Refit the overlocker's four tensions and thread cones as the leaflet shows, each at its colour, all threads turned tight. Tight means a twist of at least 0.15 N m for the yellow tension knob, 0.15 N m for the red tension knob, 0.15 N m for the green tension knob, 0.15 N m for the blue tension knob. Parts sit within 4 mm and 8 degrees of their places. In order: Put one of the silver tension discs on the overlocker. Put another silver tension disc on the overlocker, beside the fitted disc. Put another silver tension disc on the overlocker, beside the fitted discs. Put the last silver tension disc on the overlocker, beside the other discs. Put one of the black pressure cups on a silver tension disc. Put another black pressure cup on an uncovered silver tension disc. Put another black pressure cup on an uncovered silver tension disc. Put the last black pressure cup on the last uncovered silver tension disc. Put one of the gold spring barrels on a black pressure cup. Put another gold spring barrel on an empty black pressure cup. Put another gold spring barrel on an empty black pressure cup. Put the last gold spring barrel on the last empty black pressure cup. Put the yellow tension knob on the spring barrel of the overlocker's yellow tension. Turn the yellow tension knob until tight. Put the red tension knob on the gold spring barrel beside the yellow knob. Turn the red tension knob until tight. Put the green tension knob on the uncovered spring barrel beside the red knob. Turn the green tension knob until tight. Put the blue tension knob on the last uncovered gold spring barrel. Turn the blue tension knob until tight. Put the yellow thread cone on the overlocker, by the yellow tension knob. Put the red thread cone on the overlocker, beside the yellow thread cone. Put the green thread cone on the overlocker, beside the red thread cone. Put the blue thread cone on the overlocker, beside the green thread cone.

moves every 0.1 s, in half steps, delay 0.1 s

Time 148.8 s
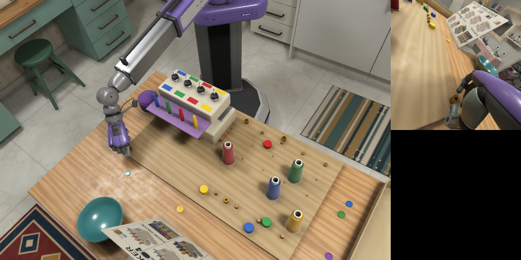C553 R407753418501600500518500402012t517526604i517569605m507536587r491531578l482532570e413699465

R501504502
hold
Rt501501500i500499500
Rt501505501i501495500
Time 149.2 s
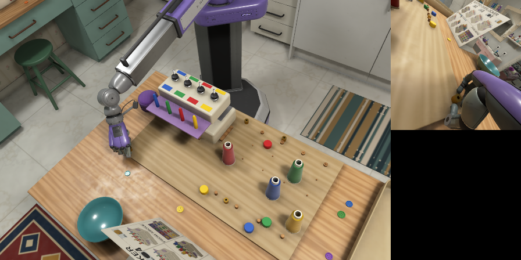C553 R407754418500600500518500402012t517526604i517569605m507536587r491531578l482532570e413699465

hold
Rt500504500i500495500
Ri500495499
Rt500501500i501495499
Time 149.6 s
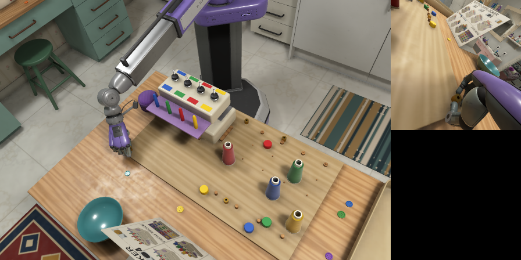C553 R407754418500600500518500402004t518531604i518563605m507536587r491531578l482532570e413699465

Rt500502500i501495499
Rt500503500i501495499
Rt500501500i500499500
Rt500502498i500498498m500500499r500499498l501500499
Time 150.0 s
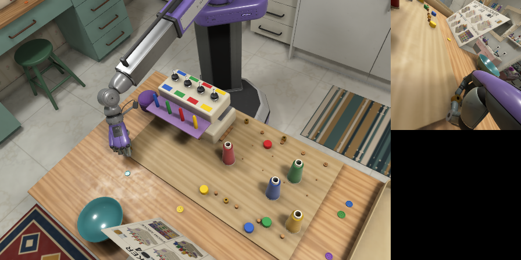C553 R407754418500600500518500402001t517532604i519560604m507536587r491531578l482532570e413699465

Rt501504497i501496497m500498496r500499496l501499497
Rt501505497i501494496l502499496
Rm500498496r500499496l502499496
Rt500505498i501493497m500498496r500499496l502500496
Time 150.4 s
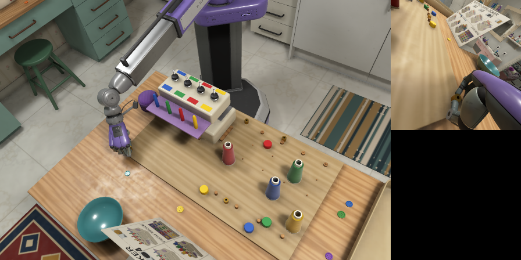C553 R407754418500600500518500402000t518534604i519560604m507534584r492531575l483531567e413699465

Rm500498496r500499496l501499496
Rm500499496r500499496l501499496
Rm500499496r500499496l501499496
Rm500499496r500499496
